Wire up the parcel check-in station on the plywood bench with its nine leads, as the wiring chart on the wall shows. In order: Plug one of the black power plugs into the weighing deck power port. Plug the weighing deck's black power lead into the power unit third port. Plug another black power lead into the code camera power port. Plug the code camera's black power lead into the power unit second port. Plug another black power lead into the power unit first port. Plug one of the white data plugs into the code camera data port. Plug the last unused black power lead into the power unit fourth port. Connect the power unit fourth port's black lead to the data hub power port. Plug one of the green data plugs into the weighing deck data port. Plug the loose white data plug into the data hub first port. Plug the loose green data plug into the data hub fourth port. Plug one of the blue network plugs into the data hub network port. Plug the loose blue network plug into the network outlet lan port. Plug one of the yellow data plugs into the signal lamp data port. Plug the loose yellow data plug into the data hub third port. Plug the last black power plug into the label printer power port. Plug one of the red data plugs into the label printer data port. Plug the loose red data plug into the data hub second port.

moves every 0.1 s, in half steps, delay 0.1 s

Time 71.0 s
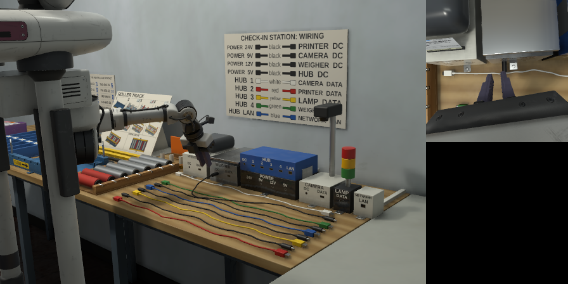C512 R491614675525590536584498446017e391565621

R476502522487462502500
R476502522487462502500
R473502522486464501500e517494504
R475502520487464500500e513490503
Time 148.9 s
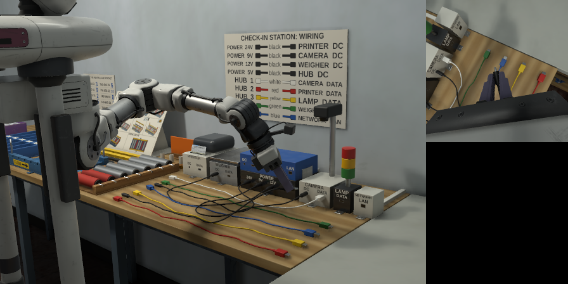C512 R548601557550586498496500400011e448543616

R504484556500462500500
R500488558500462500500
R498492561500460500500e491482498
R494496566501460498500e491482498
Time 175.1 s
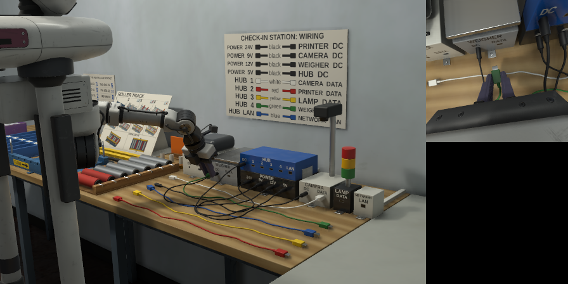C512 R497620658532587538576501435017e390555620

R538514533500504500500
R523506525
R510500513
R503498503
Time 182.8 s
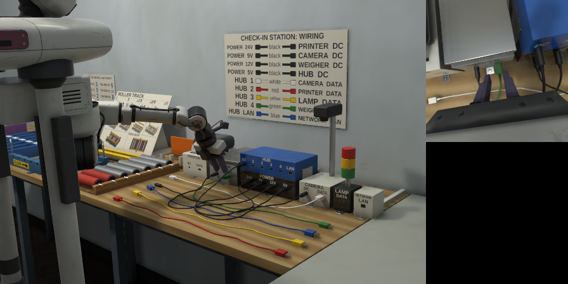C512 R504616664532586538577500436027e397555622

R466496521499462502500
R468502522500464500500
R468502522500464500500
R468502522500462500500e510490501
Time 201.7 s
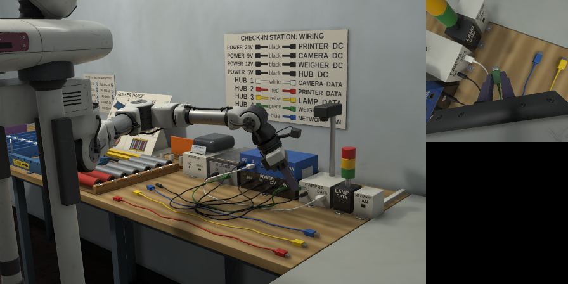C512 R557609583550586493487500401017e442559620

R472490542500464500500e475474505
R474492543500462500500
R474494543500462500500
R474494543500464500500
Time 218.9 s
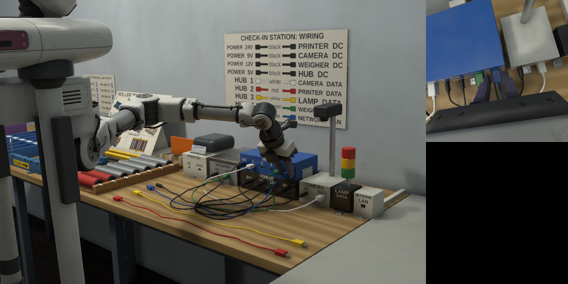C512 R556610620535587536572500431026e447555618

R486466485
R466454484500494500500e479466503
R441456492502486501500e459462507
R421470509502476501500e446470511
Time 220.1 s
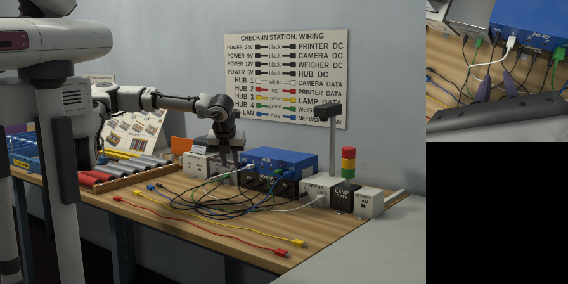C512 R510604632511586549598500479026e417546623

R397518541500462500500e433502495
R395518539499460502500
R397520538499460502500
R397520538500462500500e434508488
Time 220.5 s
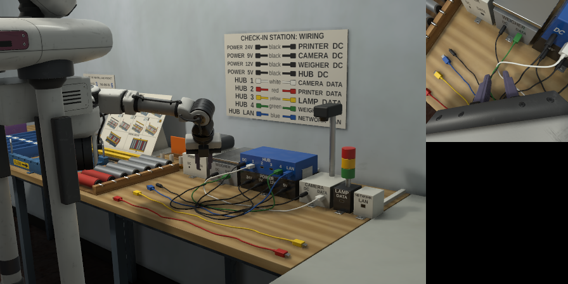C512 R488607640496587550600500507026e402546622

R397520538502462501500e436502485
R397520538502462501500e438504484
R398522536500462500500e442508482
R401524536500462500500e440510480
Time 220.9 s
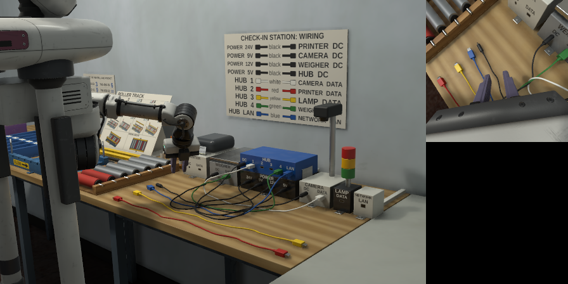C512 R466612648483586548594500535026e388548619

R407526538500466500500e446512480
R420532542500474500500e456516484
R434540543500482500500e466518487
R452540541
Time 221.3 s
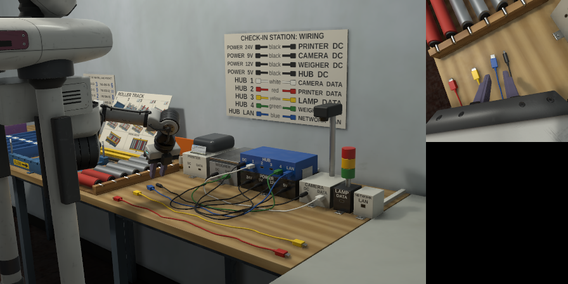C512 R447618657473586542584500555026e376551615

R469538534
R483526523500500500500
R492512512
R499504504
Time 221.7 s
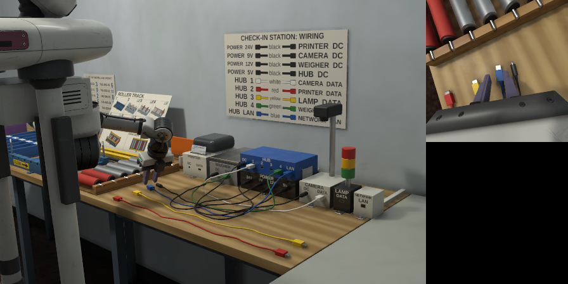C512 R441625663472587541582500557026e372555613

hold
hold
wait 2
R503504500500502500500
R504508501500504500500
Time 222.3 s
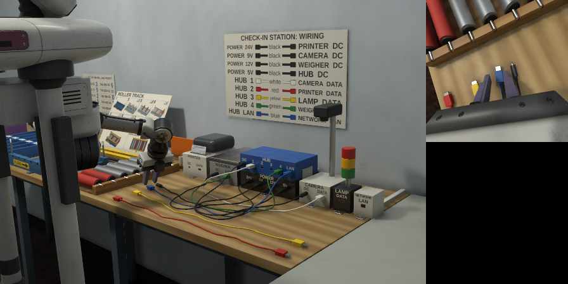C512 R441625663472586542583500556026e372555613

R504510501499506502500
R503510500
R503510500500502500500
R502510501
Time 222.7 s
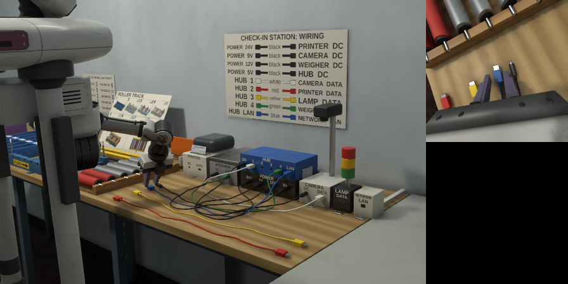C512 R442627663473587542584501554026e373556614

R500512500
R500512500
R500512500
R500512500
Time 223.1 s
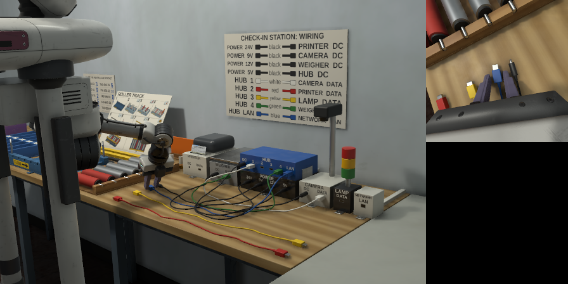C512 R442630664473586542584500554026e373558614

R500512500
R500512500
R500500500
hold
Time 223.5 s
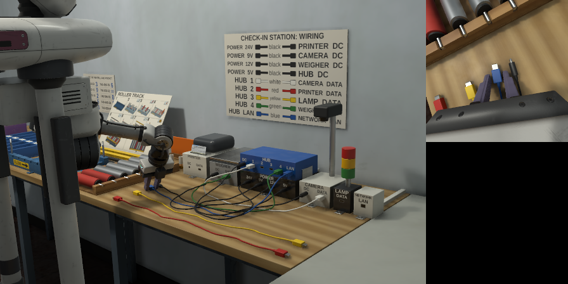C512 R442631664473586543584500554026e373559614

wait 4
R500500500500500500473
hold
hold
hold
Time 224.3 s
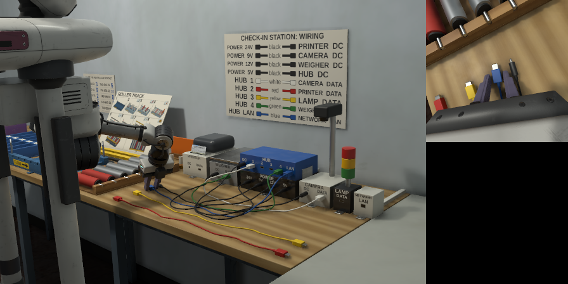C512 R442631663473586542584500554026e373559614

hold
hold
R501490498
R505464494
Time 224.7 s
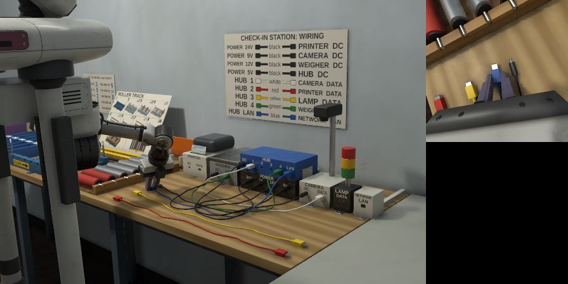C512 R442631663473587542584500554017e373559614

R515444486500504500500
R535436472500508500500e511464502
R556446459500514500500e529464509
R580464447500520500500e545478518
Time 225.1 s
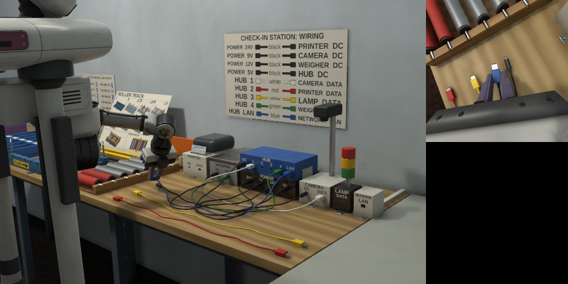C512 R446621660474587543586500551016e374554614

R589480442500522500500e554492523
R593486440500524500500e561496524
R595486439500524500500e567496523
R595486439500524500500e571496521
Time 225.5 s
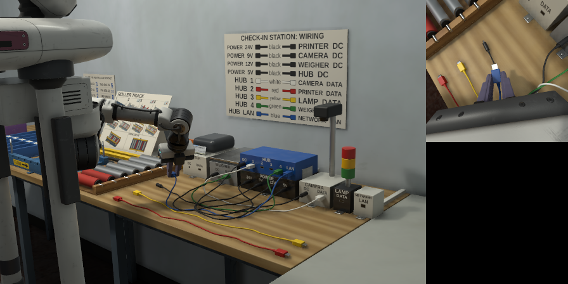C512 R466615647482586547594500535016e384551618

R593486437500524500500e574494518
R593486437500524500500e576496515
R595486439498524499500e580492511
R595486439498524499500
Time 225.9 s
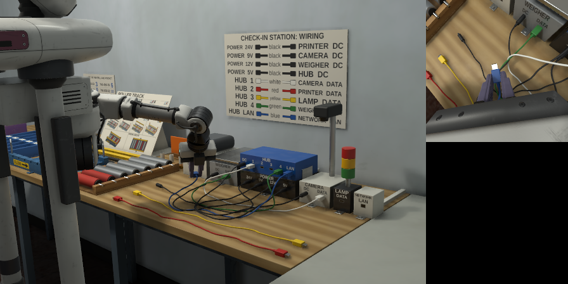C512 R483612635490586550598500520017e400550622

R595486439500526500500
R593486437500526500500e588498499
R595486439500524500500e589496495
R595488439500524500500e587496490
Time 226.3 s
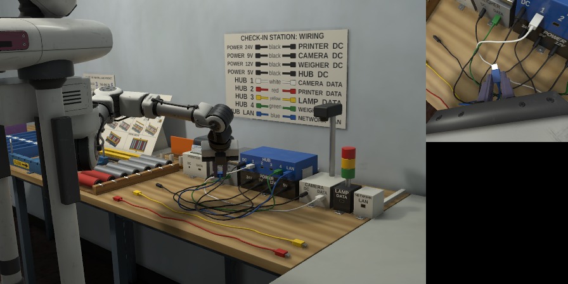C512 R506609620500586550600500500017e419549623

R593494437500526500500e585498486
R594498436500526500500e584498482
R594502436500524500500e585504478
R596506437498524499500e583508474
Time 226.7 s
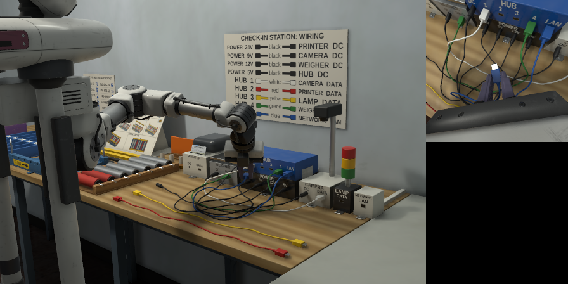C512 R525608607509587549598501482017e438548620

R596510437498526499500e581512470
R593512437501526498500e578514467
R593516437501524498500e577516463
R593522437500524500500e575518459
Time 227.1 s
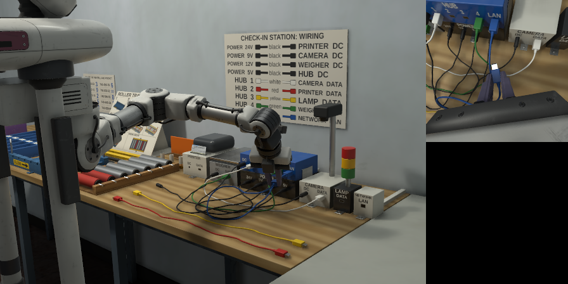C512 R545610593517587547593501464017e455551614

R593526437500524500500e573520455
R592526439500524497500e570522452
R592526439500524497500e563524451
R592528439500526500500e564522444
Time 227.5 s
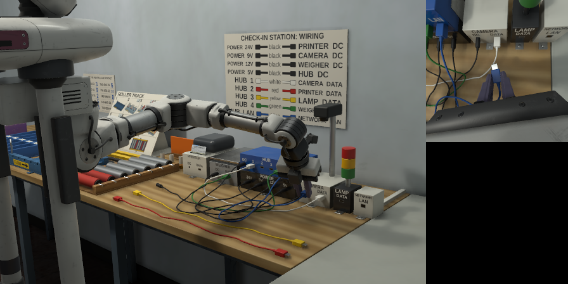C512 R565615580525587543586501449017e472554604

R593528440500526500500e562524440
R591526446500524497500e556526440
R587526464500520497500e551524441
R577522493501514498500
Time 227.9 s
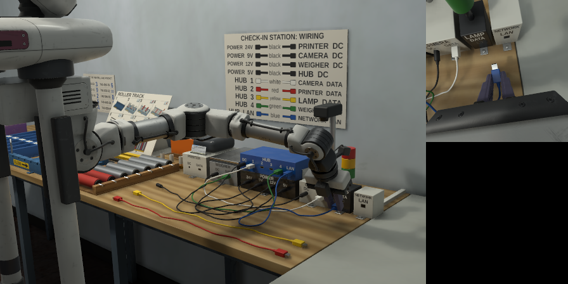C512 R584621568532587538576500435017e485560591

R564516518500508500500
R546510532
R532506530
R516502519
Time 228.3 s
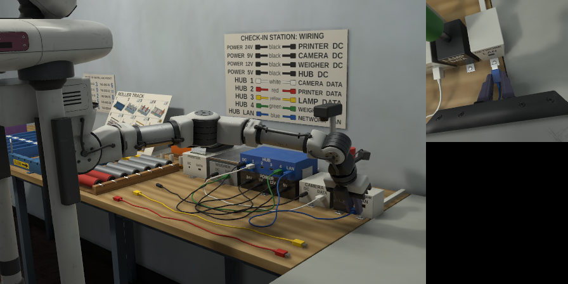C512 R596624571534587536572501431017e492564582

hold
R500498503
R500500503
hold
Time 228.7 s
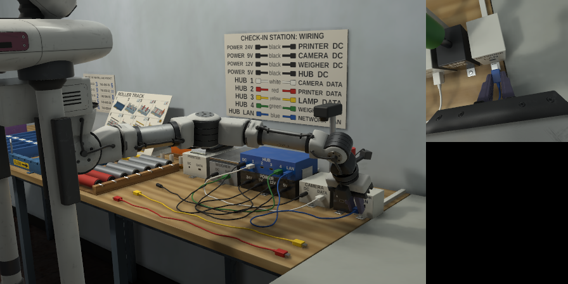C512 R598624572534587536572500431017e492565581

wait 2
R502500501
R503500505
R505500510
R505500510
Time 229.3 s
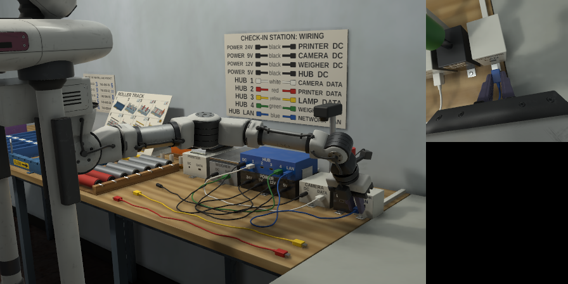C512 R598625573534587536572500431017e492565581

R506500508
R508500509
R508500509
R509502511501500498500
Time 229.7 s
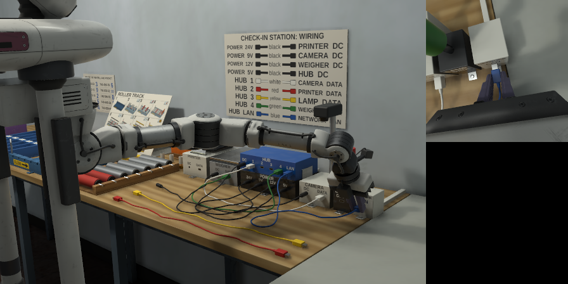C512 R599624574534587536572500431017e493565580

R511502512
R510502513
R511502515
R514502517
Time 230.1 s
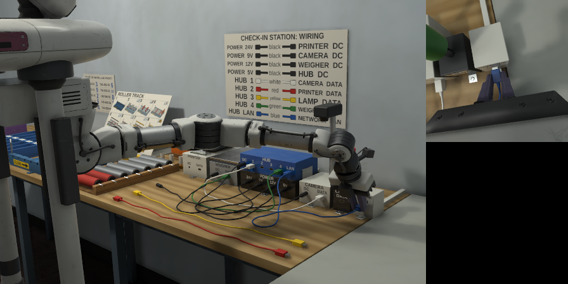C512 R600624576534587536572500431017e493566579

R516502519e504496493
R514502517
R517502520
R502504501500500500500
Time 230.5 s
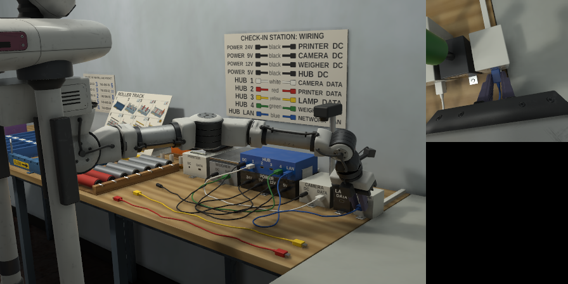C512 R601624576533587536572501431017e494565577

R502504501501500498500
hold
hold
hold
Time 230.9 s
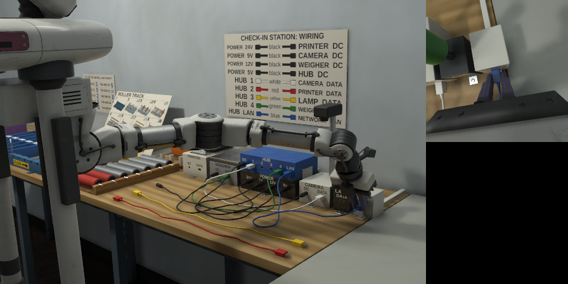C512 R601624576533587536572501431017e494565578

hold
R499502502500500497500
R497502500
hold
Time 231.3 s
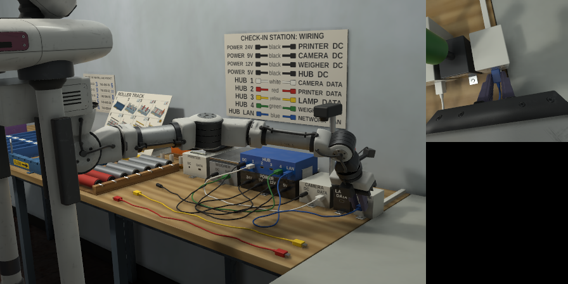C512 R601624576535587536572500431017e494565578

hold
R497502500500500500510
hold
hold
hold
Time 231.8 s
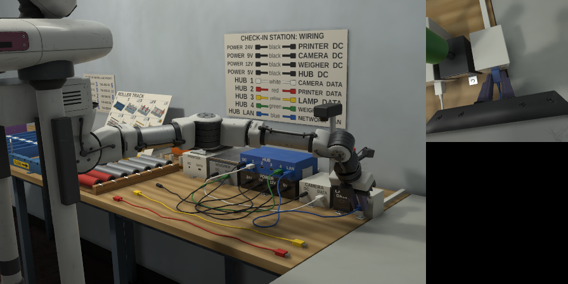C512 R601624576536586536572499431019e493565579

R497496497
R491478489
R480460480500502503500
R467454471500510503500
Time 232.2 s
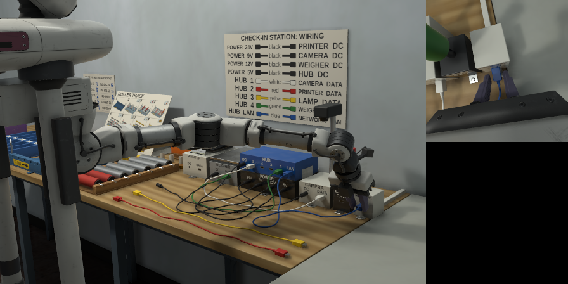C512 R600623576535586536572500431027e493564580

R456460465499522502500e467468548
R455476469500530500500e458476556
R455492472500534500500e457486553
R457502474499538502500e457494550
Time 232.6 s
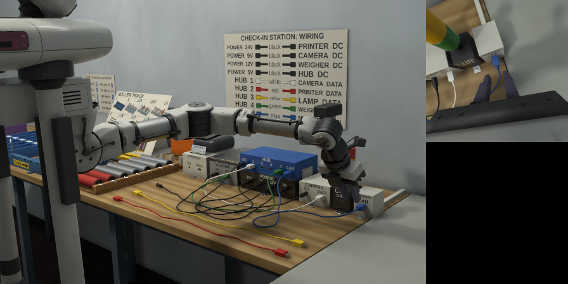C512 R592615569539586531562500421027e486559589

R458502475499538502500
R458502475499538502500
R457504474499538502500
R456502475499538502500
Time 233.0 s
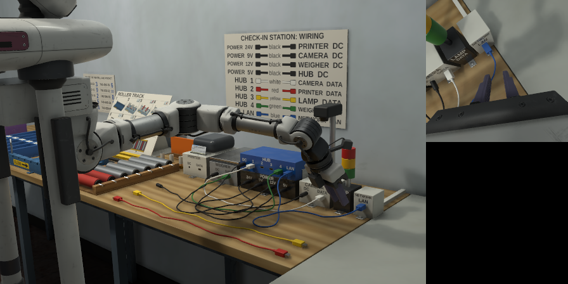C512 R583615564546587519538500408027e478558599

R457502476500538500500e461498533
R457502476500536500500
R457502474499536502500
R457502474499538502500
